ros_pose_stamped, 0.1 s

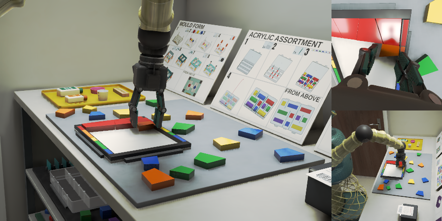R 694 -73 902, -6 4 -100, 87 -48 -8, 54. Base. Camera -28 -915 1236, 66 70 -27, 73 -68 3
pose: {position: {x: 0.6939, y: -0.0728, z: 0.9017}, orientation: {x: -0.861, y: -0.507, z: 0.018, w: 0.033}}
gripper: {position: 0.0536}
base: {forward: 0.0000, left: 0.0000, turn_left: 0.000}

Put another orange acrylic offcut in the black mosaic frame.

pose: {position: {x: 0.6943, y: -0.0683, z: 0.9187}, orientation: {x: -0.866, y: -0.499, z: 0.017, w: 0.033}}
base: {forward: 0.0001, left: 0.0000, turn_left: 0.000}
